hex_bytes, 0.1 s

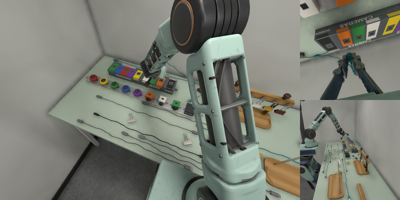R 68 580 615, 25 72 65, -92 -3 38, 14. Base. Camera 725, 0 82 58, 100 0 0

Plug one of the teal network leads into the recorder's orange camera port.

81C8058358037F87FCFF1800800800
